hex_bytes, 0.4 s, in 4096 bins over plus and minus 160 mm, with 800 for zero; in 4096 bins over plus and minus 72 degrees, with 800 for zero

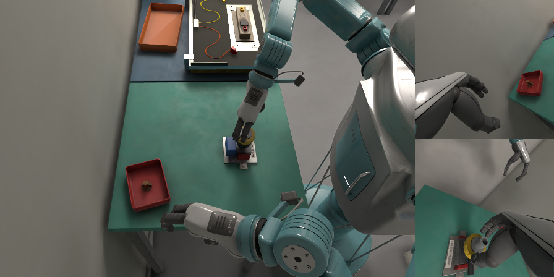R 127 655 463, -1 100 1, -54 0 -84, 50, tips 15 14 125, 24 80 126, 7 80 126. L -16 539 148, -34 94 4, 89 34 -29, 60, tips 15 -9 124, 24 -84 125, 6 -84 125. Base. Camera 767, 2 84 55, 100 -3 0

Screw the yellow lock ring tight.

8018037FD7FB8133B254B8007EB804800817800800817800800800800800800800610800800800800800800800800800800800800
